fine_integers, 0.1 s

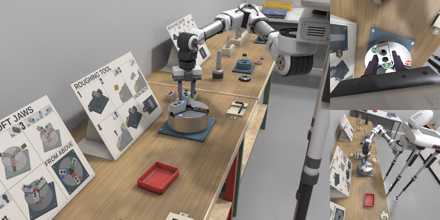R 629 70 121, 0 1 -100, -85 -53 -1, 39. Base. Camera 165 1300 688, 37 -82 -43, -91 -41 -1
62909,6963,12113,-27380,15264,31,3885,0,0,0

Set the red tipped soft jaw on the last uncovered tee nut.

63473,6224,14546,-26806,16243,20,3885,-19,17,0
